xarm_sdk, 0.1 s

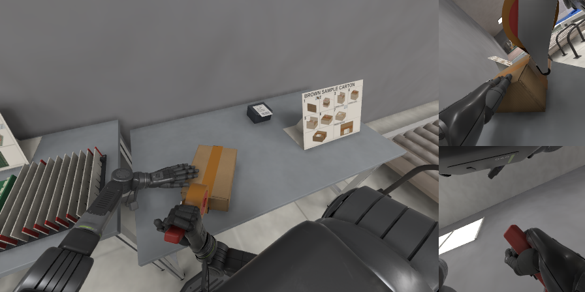R 272 -5 287, 67 65 36, -4 -45 89, 0, tips 27 53 113, 21 43 87, 6 32 77, -8 26 74, -20 25 71. L 471 -103 50, -8 -43 -90, 16 89 -44, 28, tips 55 -104 75, 27 -142 98, 5 -152 103, -18 -144 98, -40 -123 85. Base. Head -32 46. Camera 60 -44 700, 59 -37 -72, -53 -85 0
right.set_servo_cartesian([271.8, -4.6, 286.8, 68.3, -15.8, 140.7])
right.set_gripper_position(0)
right.move_thumb(27.1, 53.0, 113.4)
right.move_index(20.7, 42.8, 87.4)
right.move_middle(5.8, 32.4, 76.9)
right.move_ring(-8.4, 26.0, 73.6)
right.move_little(-20.2, 24.7, 70.7)
left.set_servo_cartesian([470.8, -103.5, 49.9, -154.2, 0.0, 169.6])
left.set_gripper_position(252)
left.move_thumb(54.7, -103.9, 74.9)
left.move_index(27.1, -142.5, 98.3)
left.move_middle(4.7, -152.1, 103.1)
left.move_ring(-18.0, -144.1, 97.9)
left.move_little(-40.0, -123.1, 85.2)
base.move(0.0, 0.0, 0.0)
head.move(-32.1, 46.0)

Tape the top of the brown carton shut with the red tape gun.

right.set_servo_cartesian([259.7, 7.8, 316.0, 69.3, -11.8, 140.4])
right.move_thumb(28.1, 66.1, 106.2)
right.move_index(19.8, 36.9, 84.9)
right.move_middle(6.0, 31.8, 71.5)
right.move_ring(-8.2, 26.4, 70.9)
right.move_little(-20.2, 25.0, 65.3)
left.set_servo_cartesian([469.3, -101.0, 70.9, -156.4, -0.2, 169.1])
left.set_gripper_position(189)
left.move_thumb(55.1, -104.4, 74.3)
left.move_index(27.7, -136.7, 104.1)
left.move_middle(7.1, -142.7, 112.1)
left.move_ring(-18.4, -142.0, 99.9)
left.move_little(-39.2, -123.0, 85.0)
base.move(-0.1, 0.0, 0.0)
head.move(-31.9, 46.0)
